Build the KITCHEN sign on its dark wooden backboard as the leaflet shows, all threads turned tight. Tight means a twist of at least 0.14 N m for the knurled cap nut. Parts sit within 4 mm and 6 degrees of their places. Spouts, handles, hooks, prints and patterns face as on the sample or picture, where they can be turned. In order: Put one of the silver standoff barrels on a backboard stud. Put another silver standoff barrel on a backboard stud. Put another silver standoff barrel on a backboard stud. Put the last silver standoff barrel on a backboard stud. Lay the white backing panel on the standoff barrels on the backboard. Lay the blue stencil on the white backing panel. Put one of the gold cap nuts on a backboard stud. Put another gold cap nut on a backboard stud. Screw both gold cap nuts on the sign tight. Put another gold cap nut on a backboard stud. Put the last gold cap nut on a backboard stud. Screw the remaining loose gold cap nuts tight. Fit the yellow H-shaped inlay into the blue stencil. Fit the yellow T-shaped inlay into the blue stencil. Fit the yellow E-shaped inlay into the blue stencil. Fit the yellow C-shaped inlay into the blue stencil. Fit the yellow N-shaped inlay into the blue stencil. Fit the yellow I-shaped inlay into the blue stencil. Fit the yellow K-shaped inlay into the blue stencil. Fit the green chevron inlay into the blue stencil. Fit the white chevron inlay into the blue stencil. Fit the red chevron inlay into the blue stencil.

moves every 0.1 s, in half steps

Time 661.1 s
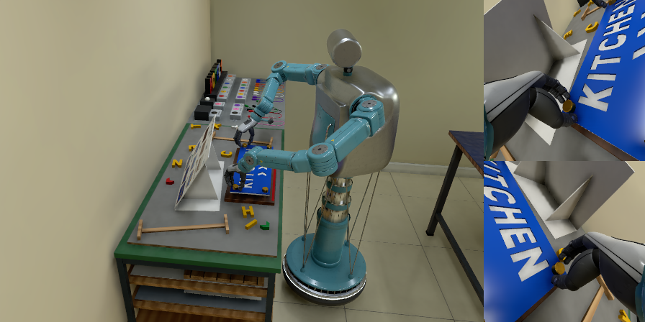C530 R511730688497600499409497460036t515521624i524572625m506572626e561656761 L499730591498600502578503437035t515478625i524428625m507428625e573663533

R500500500500424498500e509466513 L500498502502432500500
R500500500498428500500 L498500500500434502500
R498498500498438500500 L496500500500442502500
R498498500500448500500e479466488 L498498500500450502500
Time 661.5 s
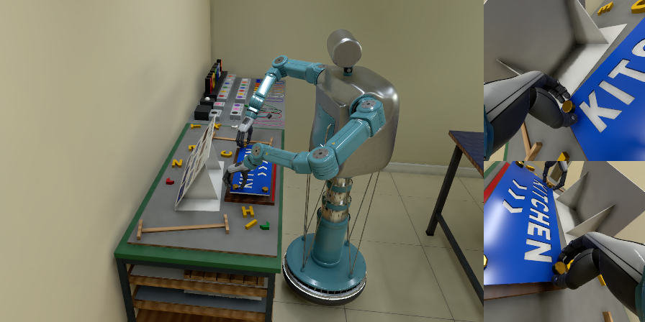C530 R511730688499600497438497422036t515521625i524572625m506572626e562649762 L499730591497600501597503477035t515478625i524428625m507428625e574667533

R498500500500452500500 L498498500500456500500
R498500500500454500500 L498500500500458500500
R498500500500450500500e491522491 L500500500500454500500
R500500498500440500500e495542492 L500500502500446500500
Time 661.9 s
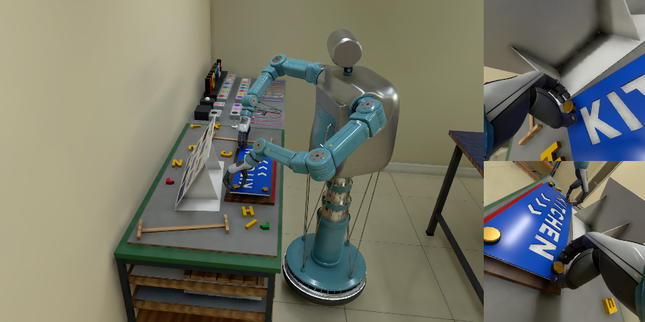C530 R510730688499600497463497407036t515521625i524572625m506572626e558647760 L499730591497600500600503505035t515478625i524428625m507428625e573671537

R502500500500432500500e489548485 L500500502500440500500
R500500498500424500500 L500502500498432500500
R500500498500408500500 L498500500498418500500
R500500498500396500500 L500500500500406500500e464518586
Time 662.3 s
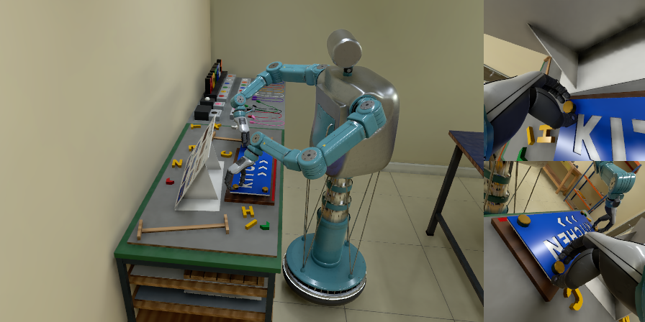C530 R510730688501600497528497404036t515521625i524572625m506572626e553655754 L499730591497600499580503559035t515478625i524428625m507428625e568676548

R500500500500390500500 L500500500500402500500
R500500500500390500500 L500500500498408500500
R500500500502388500500e441504407 L500502502498424498500
R500500500502396500500 L500500502500446498500
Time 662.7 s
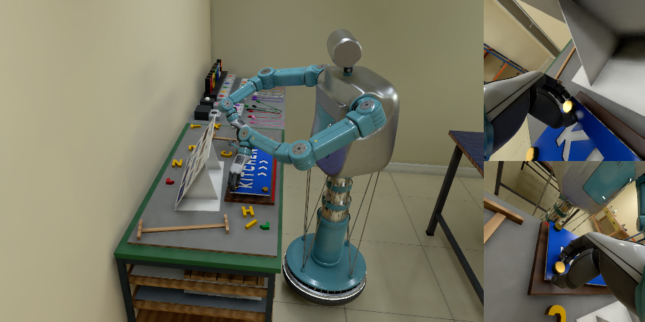C530 R511730688503600498588496452036t515521625i524572625m506572626e541658737 L499730592499600497532503595035t515478625i524428625m507428625e562678566

R498500500502414500500e463490429 L502500500500474500500
R500502500502440502500 L502500500
R498500502502470502500
R500500502
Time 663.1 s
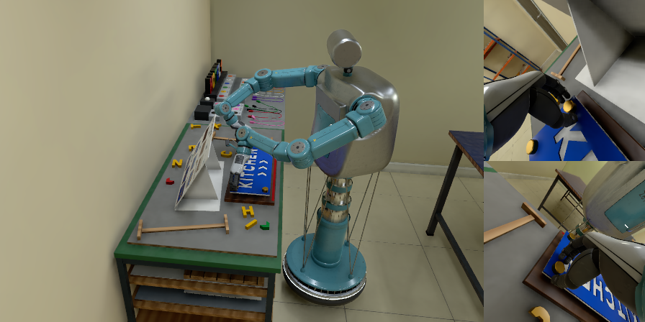C530 R511730688504600499599496486036t515521625i524572625m506572626e535657727 L499730591499600497526503597035t515478625i524428625m507428625e561678570

L500500500500500500500
L500500500
Rt500503500i500498500m500498500 Lt500497500i500502500m500501500
R498500500502504500500t500509500i500493500m500492500 L498500500500504500500t500491500i500507500m500507500
R498500500500510500500t500506500i500491500m500492500 L498500500500510500500i500509500m500508500
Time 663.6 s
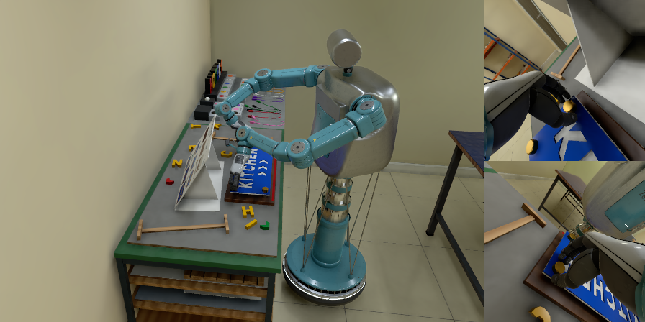C530 R510730688504600500599496485031t515524625i524570625m506569626e535657726 L499730592499600497526503596030t515476625i524431625m507430625e561678570

R498500500500528500500t501506499i499498500m500497499 L500500500500526500500t500495499i500502500m500502500
R498500500500548500500t501510497i499497499m500496498 L500500498500544500500t500491498i499503499m500503499e510496453
R498500500500574500500t502515496i498494498m500494497 L500500498500566500500t501485496i499505498m500505498
R500500500500594500500t501513496i499492498m500493497e539492577 L500500498500586500500t501485496i499507498m499506498
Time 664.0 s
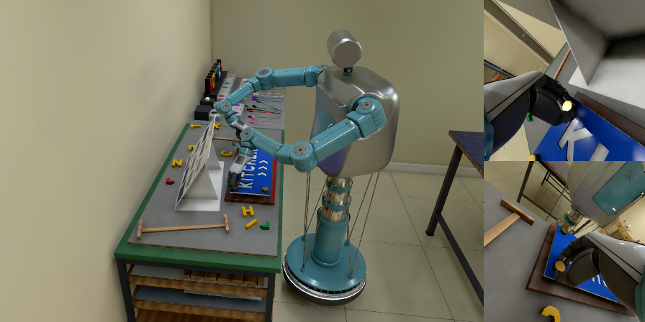C530 R510730688503600499588497454021t515531624i524567625m506566625e538657733 L499730592498600497554503584021t515471624i524435625m507434625e563678561

R500498500500606502500t501513496i499492498m500493498 L500500498500596500500t501485496m499507498
R500498500500610500500i499492498 L500500496500600500500i499507499e536474408
R500500500498610500500 L500500496500600500500
R500500500498608500500 L500500498502600500500
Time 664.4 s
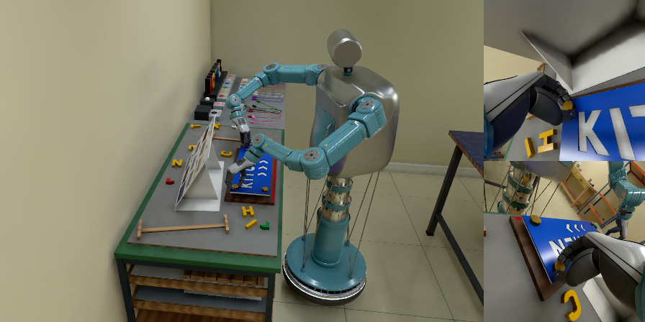C530 R510730689502600498530498405020t516531624i524566625m507565625e550655751 L499730592497600498596503529020t516470624i524436625m506435625e570674542

R500500498498594502500e551478553 L498500498502586500500i499506498
R498500498498576500500 L498500498502568500500
R498500498498566500500e520468522 L498500498500558500500
R498500498500560500500 L498500498500554500500e500470482
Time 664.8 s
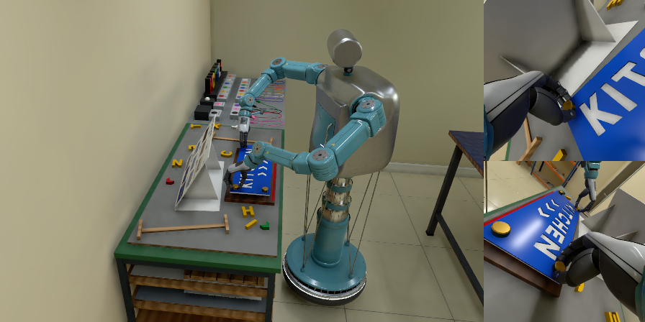C530 R511730689500600497472497404020t515530624i524565625m507564625e558650760 L499730591497600500597503476020t516470624i524436625m506435625e574669534

R498500498500554500500 L498500498502550500500
R498500498500548500500 L498500498502546500500e491466495
R498500498500546500500 L498500498500542500500
R498500498500548500500 L498500500500542500500
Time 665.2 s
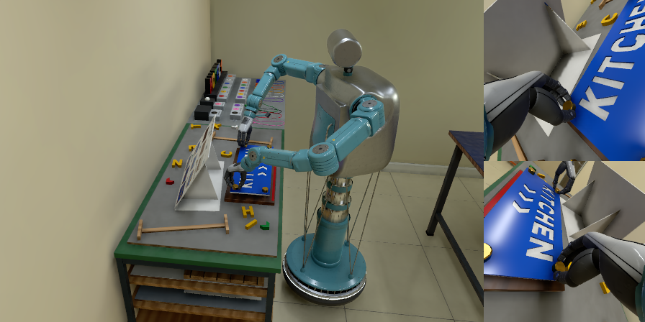C530 R511730689499600497440497420020t515530624i524565625m507564625e561647762 L499730591497600502583503445020t516470624i524436625m506435625e573662532

R498500498500554502500 L498500500500546500500t499485495
R496500498500562502500 L498502498500556500500
R496500498500568502500 L498500500500562500500
R494500499500578500500 L496500500500570500500
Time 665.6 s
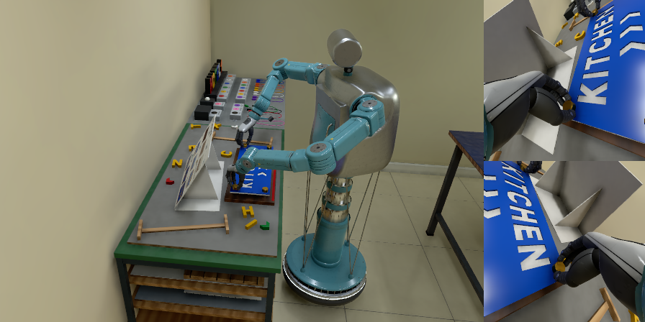C530 R511730688498600498412497452020t514530624i524565625m507564625e562653762 L499730591498600502557503418019t516470624i524436625m506435625e571663535

R494500499500592500500e460534462 L496502500500582500500
R494500499502604502500 L498500500500586500500
R494500499502608502500 L498500502502576500500
R494500499502604502500t503516496i499495499e440542421 L498500502502556498500
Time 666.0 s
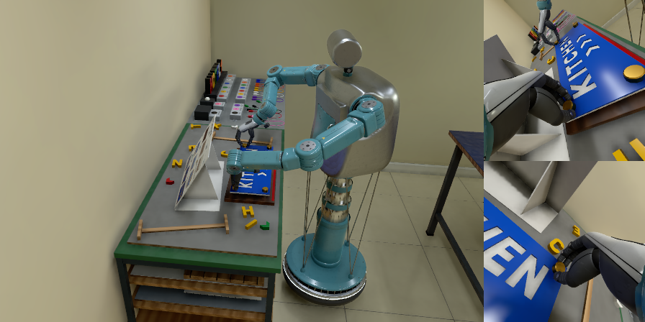C530 R511730688497600499402497520020t514529624i524564625m507564625e553661752 L499730591499600504504504400019t516470624i524436625m506436625e563667549

R494500499502586500500 L498500502500528498500
R494498499504562500500
R496498500504532500500 L500500504
hold
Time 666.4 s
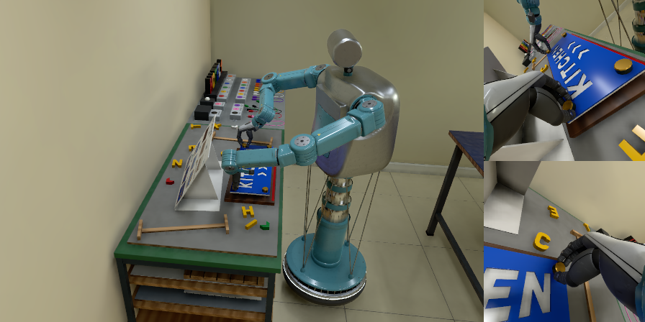C530 R511730688497600501421497561020t513529624i524564625m507564625e547667742 L499730591500600504492504400019t516470624i524436625m506436625e560666555

R494500501
hold
R500500500500500500500 L498500500500500500500
Rt505516495
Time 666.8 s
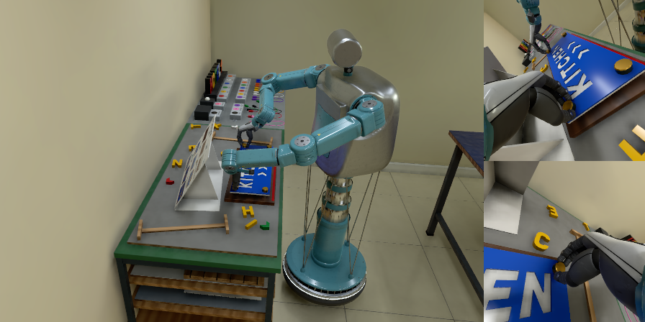C530 R511730688497600501421497561020t513530624i524565625m507565625e547667742 L499730591500600504492504400019t516470624i524435625m506436625e560666555

Lt498486496m501506498
hold
R496500500t503514496m499494498 Lt498487496m500505498
R494500501502498500500t501507498i500497499m500497499 L500500502500498498500t499494498i499503499m500503499
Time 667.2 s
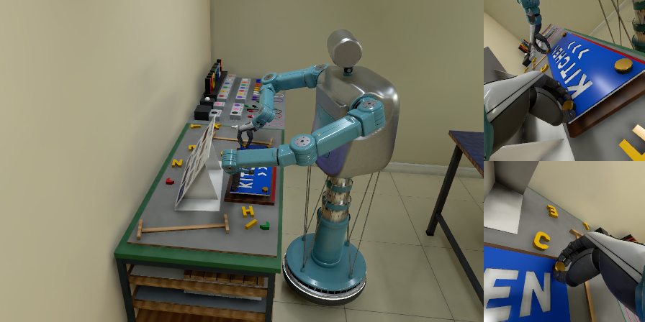C530 R511730688497600501421497561020t515530624i524565625m506565625e547667742 L499730591500600504492504400020t516470624i524435625m507435625e560666555

R492500501502494500500t499500500i500501500m501500500 L500500504500494498500t501500500i500499500m499500500
R492500501502478500500t500499500m501501500 L500500502500478498500t500501500m500499500
R494500501500456500500t501500500i500503500m500502500 L500500502498460500500t500501500i500498500m500498500
R498500502500434500500t501500500i500503500m500503500 L502502502498440500500t500501500i500498500m500497500
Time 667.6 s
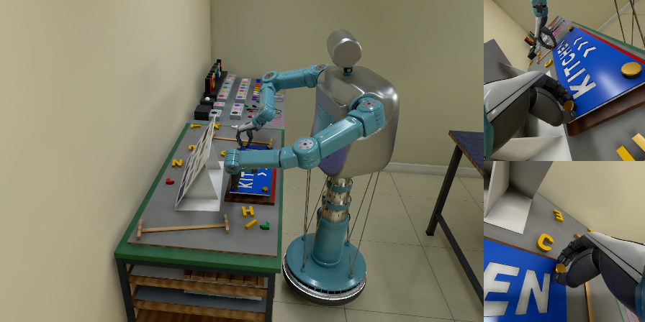C530 R510730688497600501412497548025t514526625i524566625m507566625e548665745 L498730591499600503508503400024t516473624i524434625m506434625e563667548

R500500504502414500500t501499499i500504500m500504500e544460564 L502502500500422500500t500502500i500496500m500496500e545492423
R498500504502408500500t501495499i500505500m500505500 L502500500502418500500t500506500i500495500m500495500
R498500504500416500500 L502498502502424500500
R498502504500424500500t500495500i500502500 L502500504502432500500t499504500
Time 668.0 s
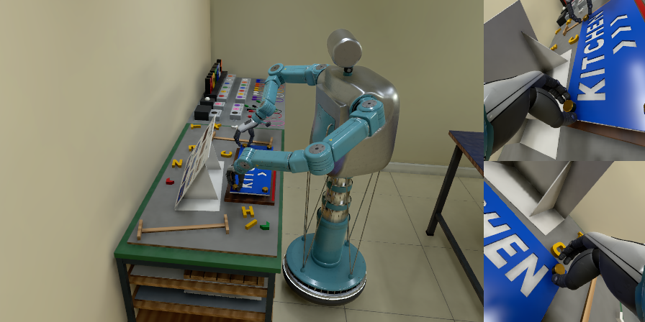C530 R510730688497600499401497489034t515522624i524572625m507571625e558658757 L499730591498600502559502419033t516477624i524429625m506429625e571664535

R500502504500428500500t500499500 L502500502502436500500e512488479
R500502504500428500500e520468522 L500500500502434500500
R500500500500426500500 L500500502500432500500
R498498500500430500500e492460499 L498498500500436500500
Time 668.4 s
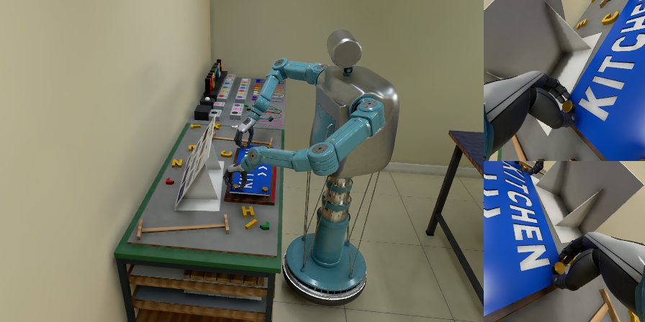C530 R511730688498600498416497446036t515521624i524572625m507572625e562651762 L499730591498600501586503449035t515479624i524428625m506428625e573663532

R498500500498442500500 L496498500500446502500
R498500500498450500500 L496500500500454502500
R500500500500454500500 L498500500500458502500
R498498500502456500500e485492489 L500500500500460500500
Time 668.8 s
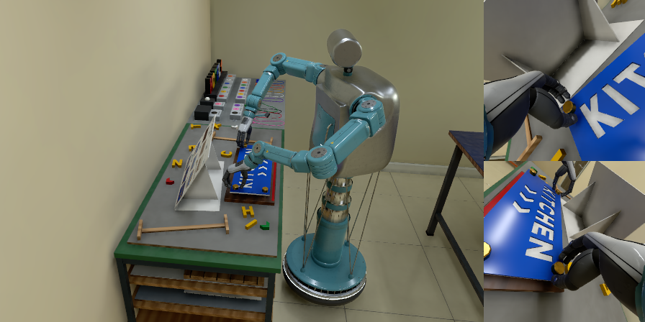C530 R510730688499600497448497415036t515521624i524572625m507572625e558644760 L499730591496600500599504488035t515479624i524428625m506428625e573668535

R500500500502452500500 L500500500500456500500
R502502498500440500500e495542492 L500500502500448500500
R500500498498432500500e491548487 L500500502500440500500
R502500500498426498500 L500502500500434500500
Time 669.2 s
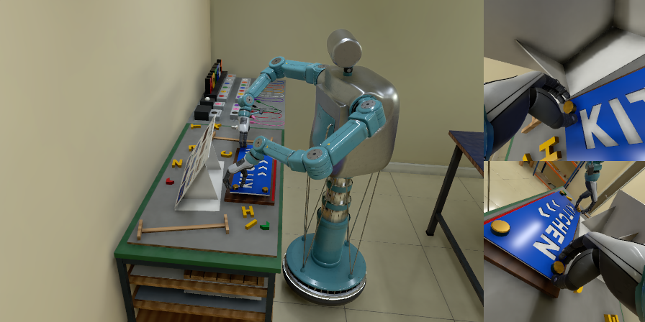C530 R510730689500600497486497401036t515521624i524572625m507572625e557651758 L499730591496600500597504525035t515479624i524428625m506428625e570672541

R500500498500412500500 L500502500500420500500
R498500498500396500500 L498500500500406500500e464518584
R500500500500390500500 L500500502498402498500
R500500500500390500500 L500498500498406498500
